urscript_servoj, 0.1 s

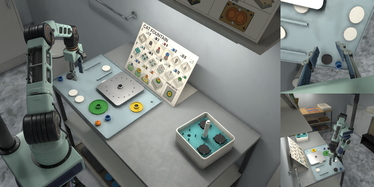R joints -58 61 -16 67 17 54 105, 435 476 72, 0 -1 -100, -90 -43 1, 59. Torso joints 416. Base. Camera -137 -694 1205, 46 52 -72, 74 -67 -1
servoj([-1.0161, 1.0706, -0.2725, 1.1775, 0.2912, 0.9391, 1.8293])
rq_move(145)
set_torso([0.416])
set_base([0.000, 0.000, 0.0000])

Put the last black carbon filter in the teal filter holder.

servoj([-1.0511, 1.1663, -0.2800, 0.9923, 0.3038, 1.0179, 1.9386])
